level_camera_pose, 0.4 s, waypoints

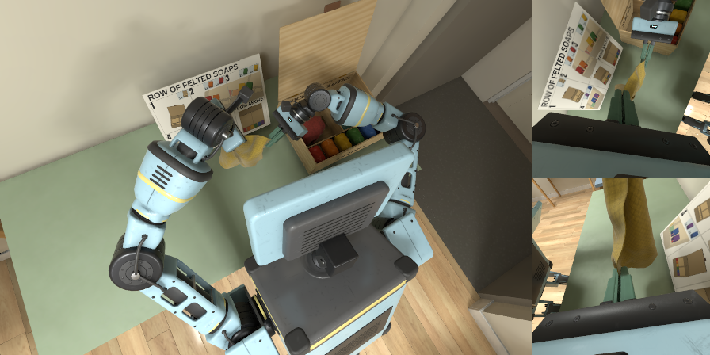R 91 814 377, -64 61 -47, -59 1 81, 2. L -21 637 332, 19 89 42, 58 24 -78, 2. Base. Camera 1868, 10 95 30, 99 -10 0
R523703344436561453441501581002 L495659333519589542558524422002 B500500500

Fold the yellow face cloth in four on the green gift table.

R526699340446575462444501583003 L491664324525589538556519419003
